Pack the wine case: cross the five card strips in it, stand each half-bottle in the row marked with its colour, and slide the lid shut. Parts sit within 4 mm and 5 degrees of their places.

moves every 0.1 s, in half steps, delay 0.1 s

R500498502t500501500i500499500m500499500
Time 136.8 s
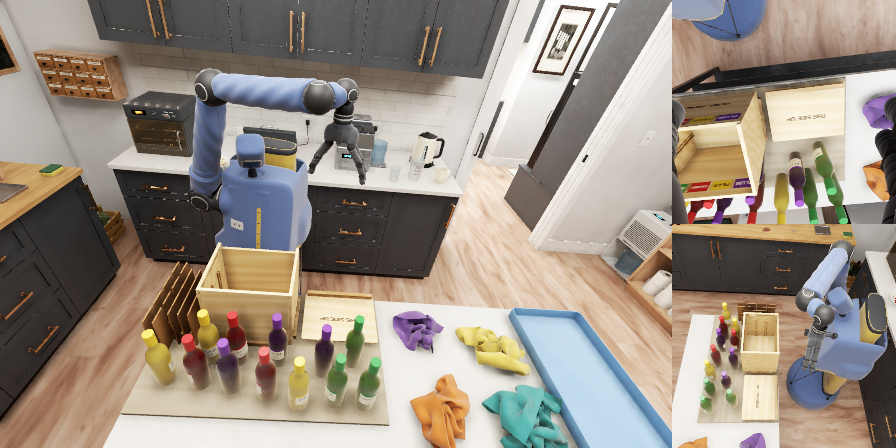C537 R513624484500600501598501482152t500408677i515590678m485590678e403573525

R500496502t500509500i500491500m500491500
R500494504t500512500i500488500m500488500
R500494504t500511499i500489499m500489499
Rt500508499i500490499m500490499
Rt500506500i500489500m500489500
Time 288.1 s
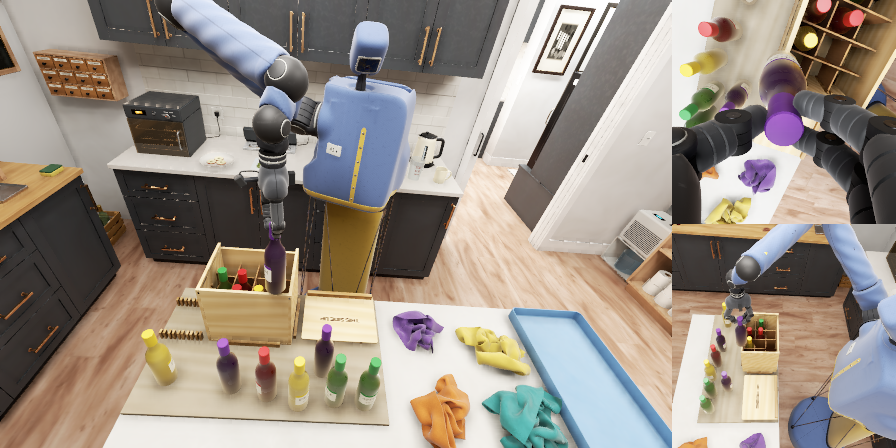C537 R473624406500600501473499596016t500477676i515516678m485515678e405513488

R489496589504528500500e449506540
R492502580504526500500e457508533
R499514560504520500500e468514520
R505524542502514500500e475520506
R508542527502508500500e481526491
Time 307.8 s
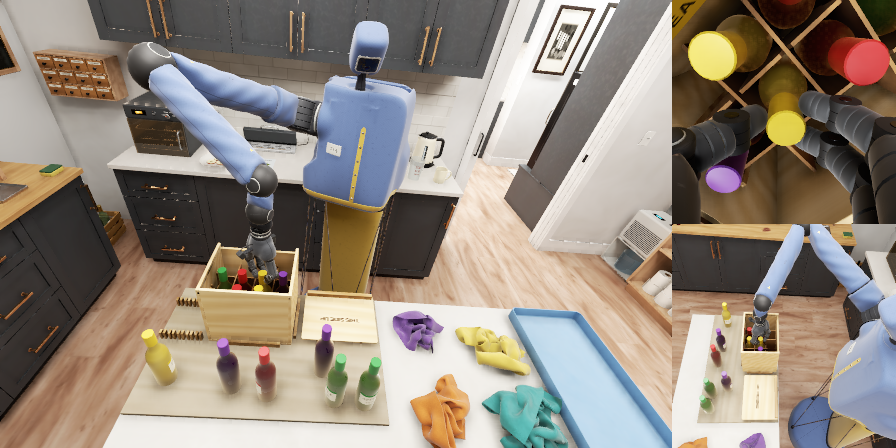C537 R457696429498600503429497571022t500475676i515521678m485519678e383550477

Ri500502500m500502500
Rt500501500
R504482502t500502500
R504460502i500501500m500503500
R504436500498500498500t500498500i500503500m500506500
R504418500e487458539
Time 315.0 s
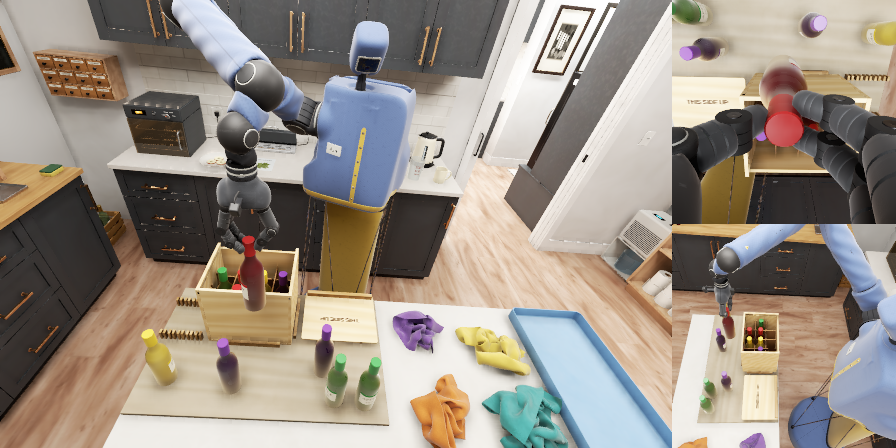C537 R460624388500600500400500504016t500477676i515516678m485515677e410513483

R464494602502498502500e435494565
R464494600502498502500e441496566
R466494600502498500500e441498570
R466494600502496500500e440500574
R464494600e444502574
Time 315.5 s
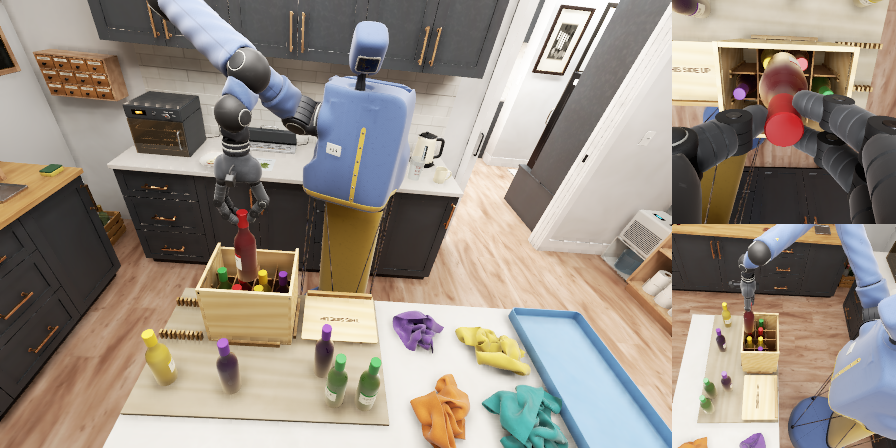C537 R449624415499600500400499502016t500477676i515516678m485515677e392510504

R467494594e449504570
R470498584502498500500e455508563
R477510568e462514547
R484522553e468520530
R491540539502500502500e471526512
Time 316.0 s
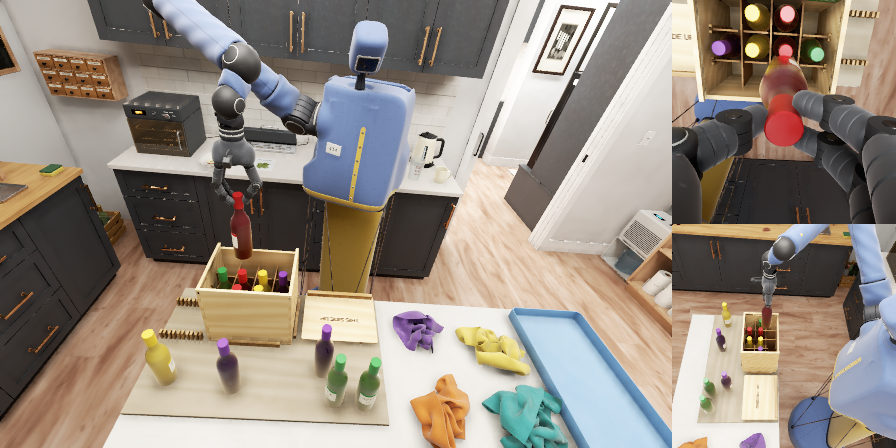C537 R441626438499600500400499500016t500477676i515516678m485515677e379512523

R496554528e476530496
R500572522e475538484
R503578518e476542478
R503566514e479538480
R503544510e485528487
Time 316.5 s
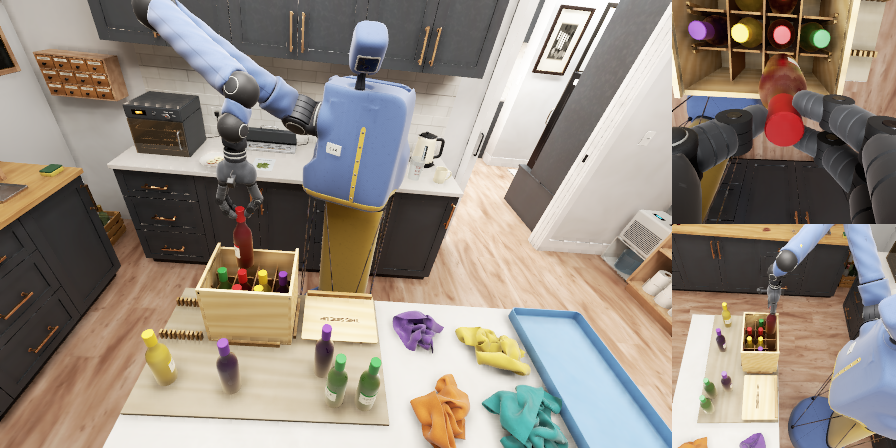C537 R439645444498600501400498500016t500477676i515516678m485515677e372520521

R506516506e490516495
R506500504e494508502
Re496504504
hold
hold
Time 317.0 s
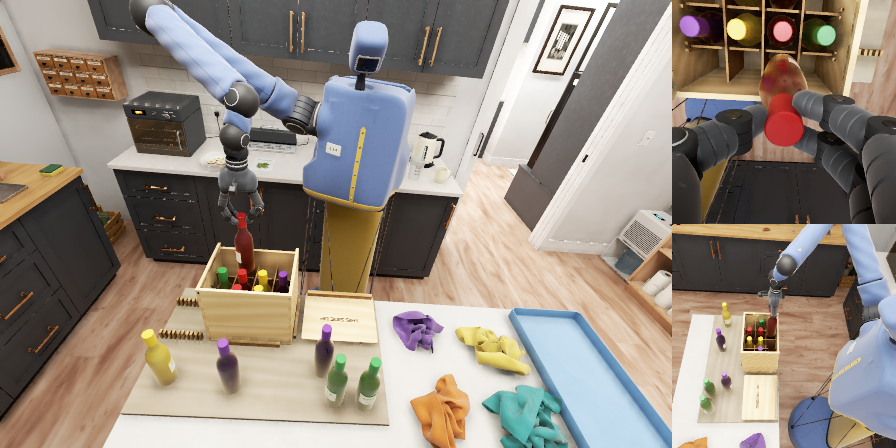C537 R439649445498600501400498500016t500477676i515516678m485515677e371523519

hold
hold
R504494500
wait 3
R504496502
R506500504
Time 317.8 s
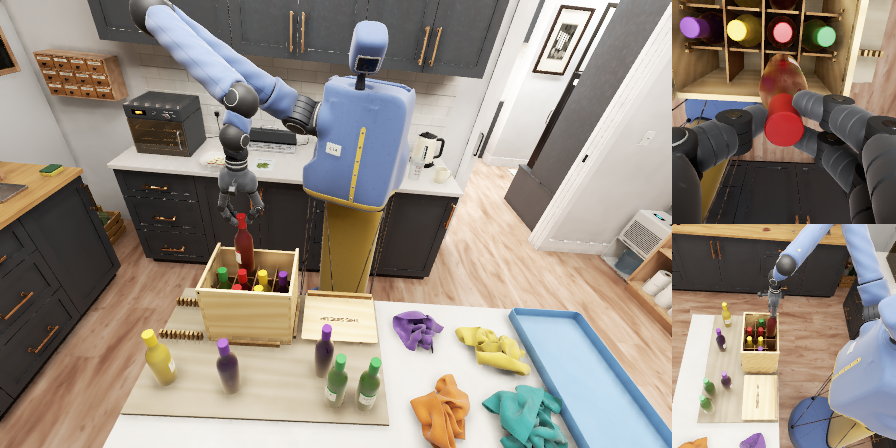C537 R439650445498600501400498500016t500477676i515516678m485515677e371523518

R506502506500500498500
R505502508
R506504506
R506504504
R504504502
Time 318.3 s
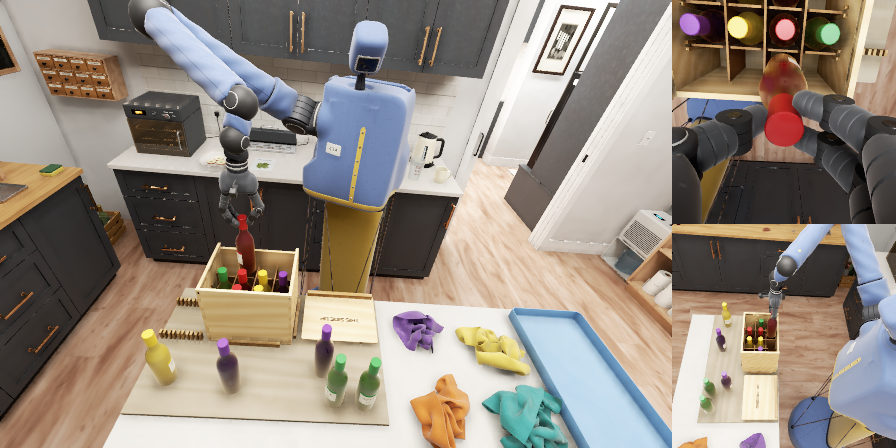C537 R440652446499600501400499500016t500477676i515516678m485515677e370525518

R504506500
R504506500
R504504502
hold
hold
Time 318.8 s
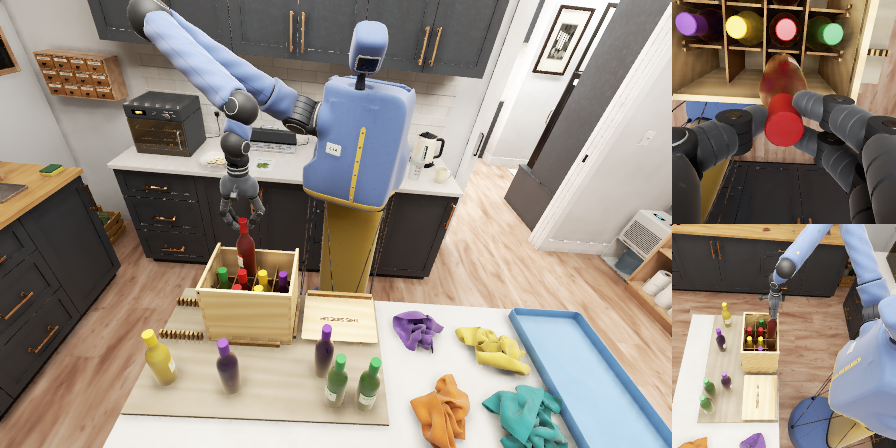C537 R440655446499600501400499500016t500477676i515516678m485515677e369526517

hold
hold
R504514500e499510492
R502540500e494526479
R502560500e476564468
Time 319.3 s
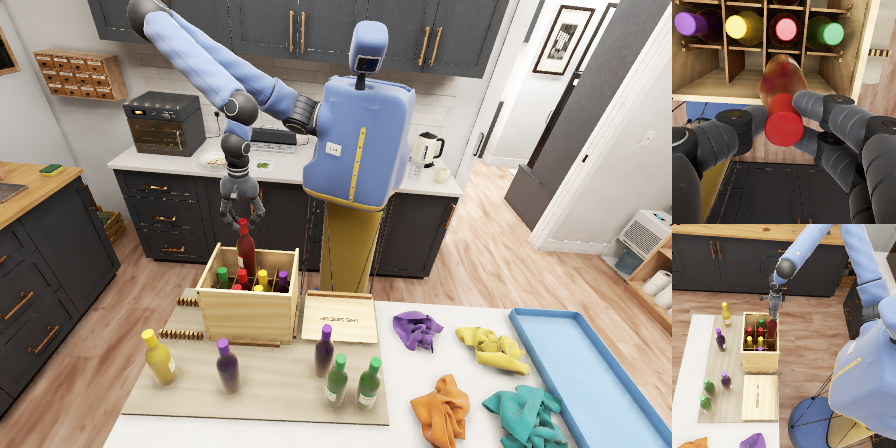C537 R440657446499600501400499500016t500477676i515516678m485515677e369527516

R502572502e469582466
R502578502500500500500e478568466
R502576502e493552465
R504574502e494550467
R506572502
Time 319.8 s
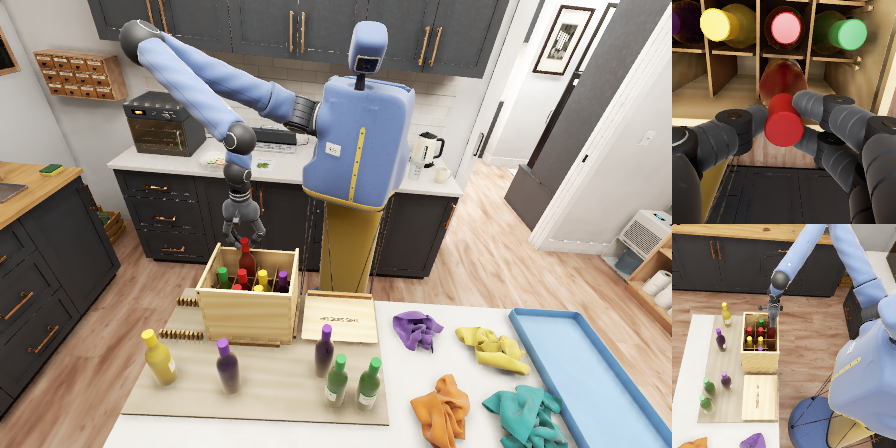C537 R440678446499600502400499500016t500477676i515516678m485515677e365542505

R504562504e484566479
R502546502e477570488
R500532502e480556495
R502520502e492532495
R504508502
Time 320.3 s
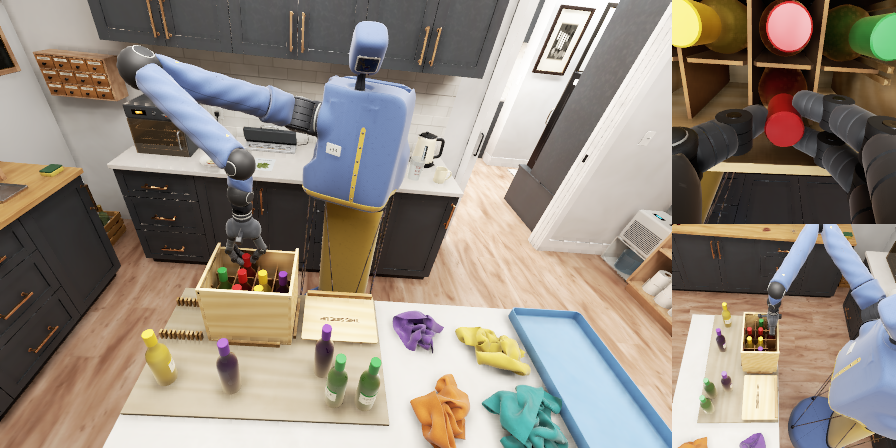C537 R440694446499600502400499500016t500477676i515516678m485515677e362557499

hold
R504496502500500502500t500530486i500476489m500476489
hold
hold
R502494502
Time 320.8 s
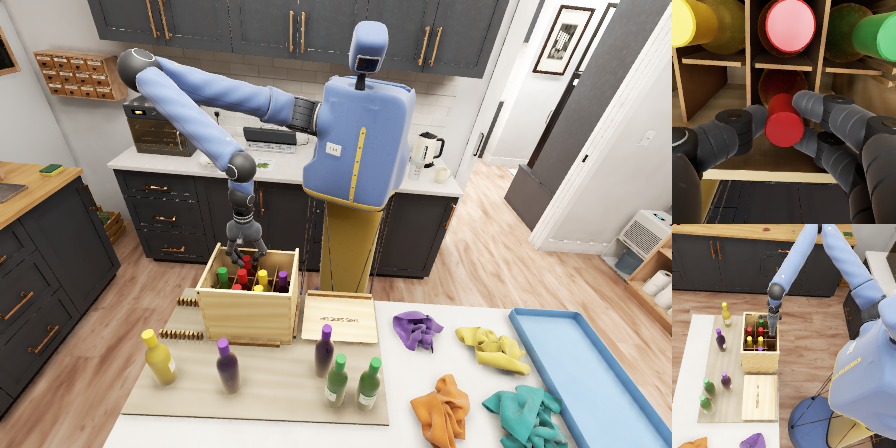C537 R440696446498600501400498500016t500477676i515516678m485515677e362558498

hold
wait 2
R504498500t500526489i500479491m500480491
Rt500511497i500491497m500491497
Rt500499500i500501500m500501500
Rt500498500i500502500m500502500
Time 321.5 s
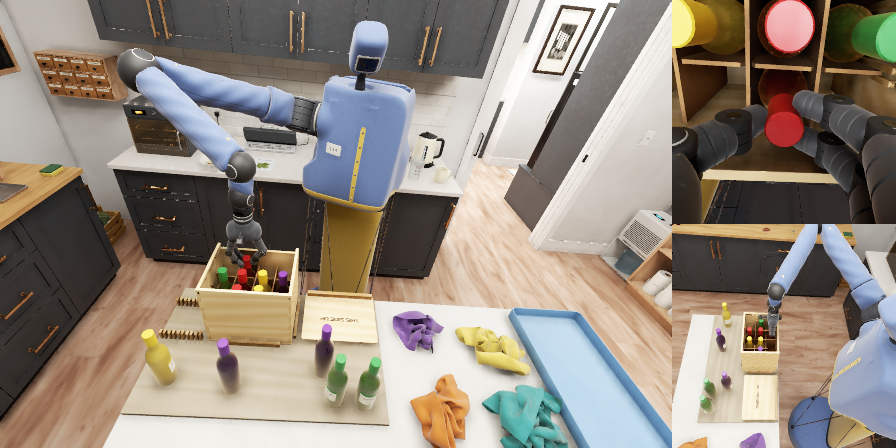C537 R440696446498600501400498500017t500477677i515516678m485516678e362558498

Rt500497500i500503500m500503500
Rt500496500i500503500m500503500
Rt500496500i500508500m500507500
Rt500499500m500508500
Rt500501500i500504500m500505500
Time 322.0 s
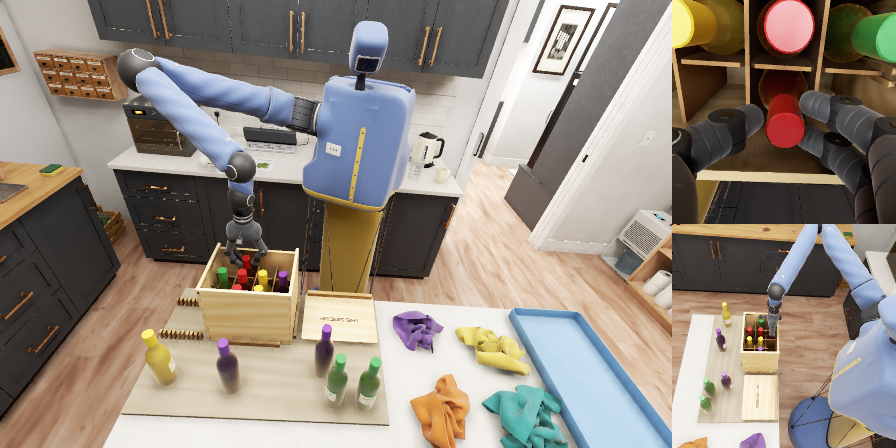C537 R440696446498600501400498500029t500471677i515523678m485523678e362559498

hold
R504496502
R504476502
R502450500t500499500i500501500m500501500
R502424500500500498500
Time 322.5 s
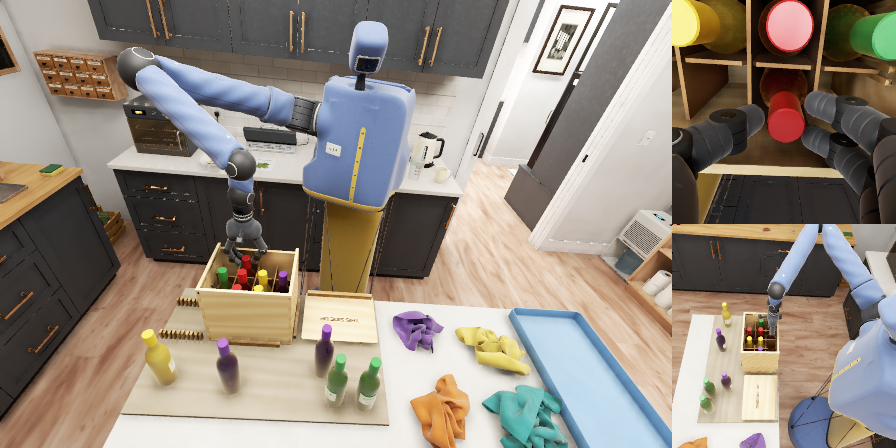C537 R440693446498600501400498500031t500473677i515526678m485526678e362558499

R502410498e493452544
R493424485500500498500
R482450469500500498500
R468478443
R454496420e503506488
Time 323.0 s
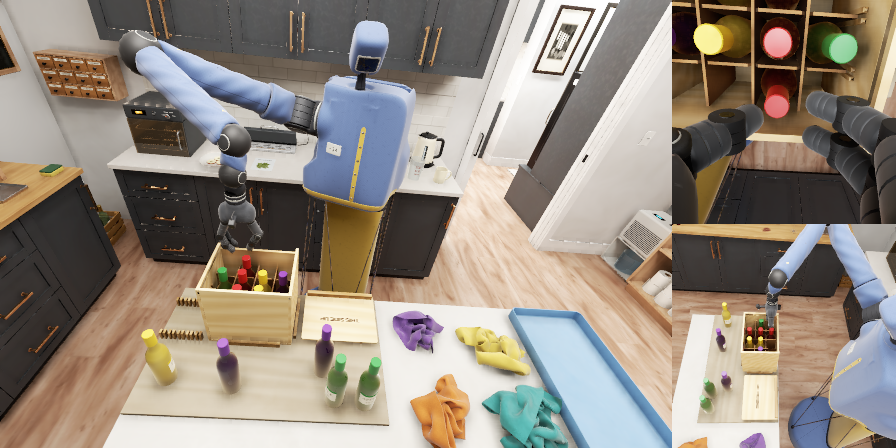C537 R437675441500600501400500500032t500472677i515527678m485527678e361548507

R449504412e510508479
R447506410e510512475
R449504412e512514469
R449504412e515514465
R447504410e519514461
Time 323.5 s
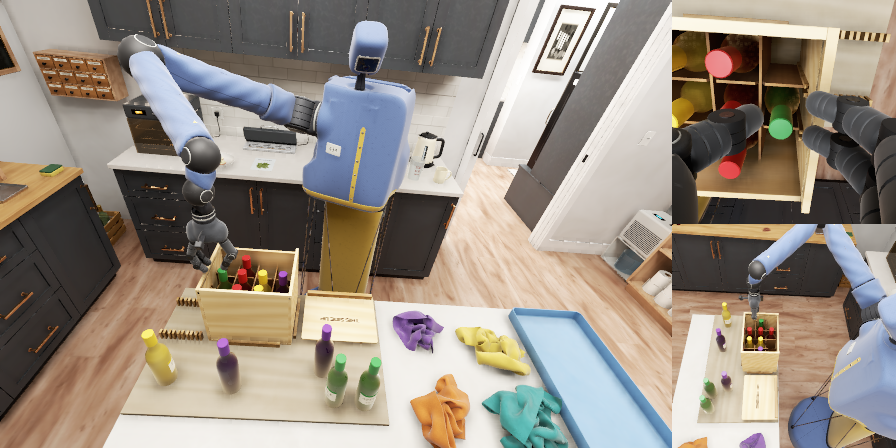C537 R422677417501600502400501500032t500472677i515527678m485527678e364550501

R447506408e523516458
R447506408e526518454
R447506408e530518450
R447504410
R447506410
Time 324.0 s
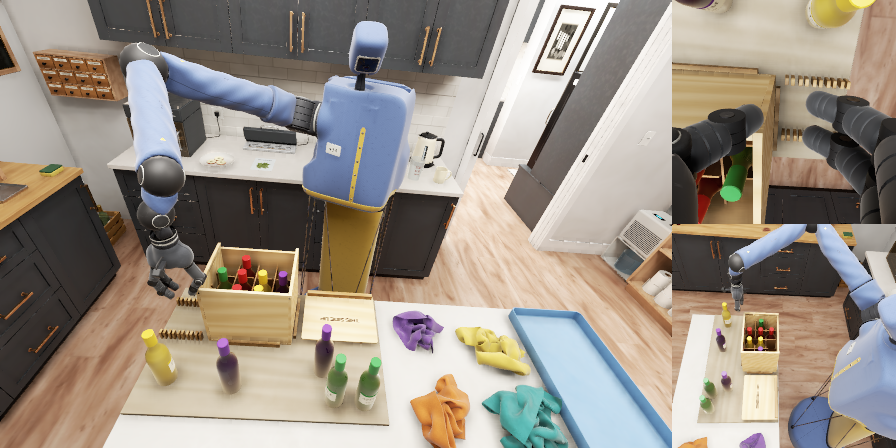C537 R406680391501600502400501500032t500472677i515527678m485527678e371553489

R449504410
R450506414
R461504433
R474502452
R488498475
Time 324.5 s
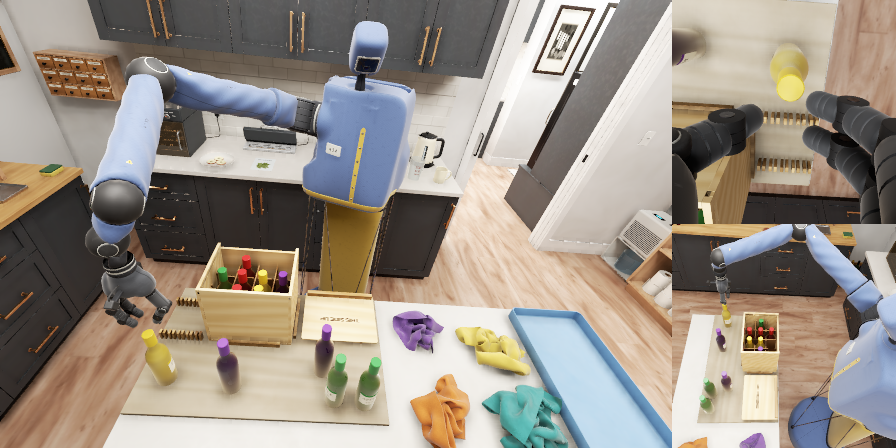C537 R393682370501600502400501500032t500472677i515527678m485527678e381558475

R496496494
hold
hold
R506520502
R508542505
